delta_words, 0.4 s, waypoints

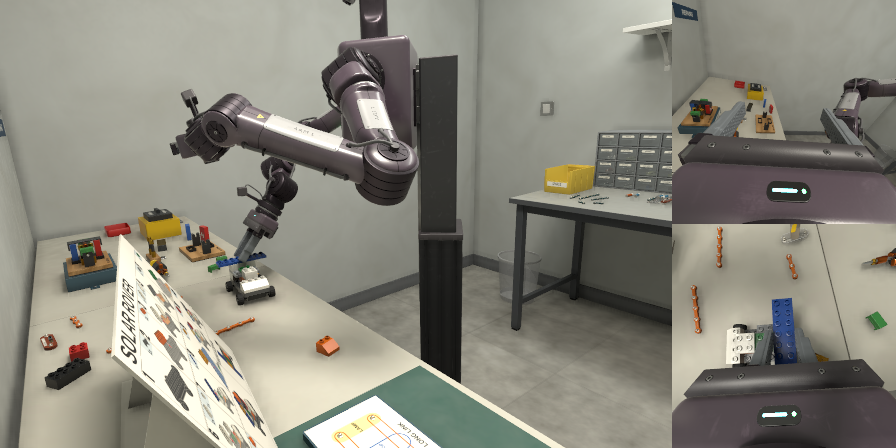R -269 340 1055, -55 78 -31, -49 0 87, 31. L -308 44 995, -33 7 94, 93 -16 34, 110. Base. Camera 1233, -1 25 97, 100 6 0

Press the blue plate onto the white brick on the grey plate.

R down 1 tipaway 0 open 23 L right 0 tipaway 0 B500500500
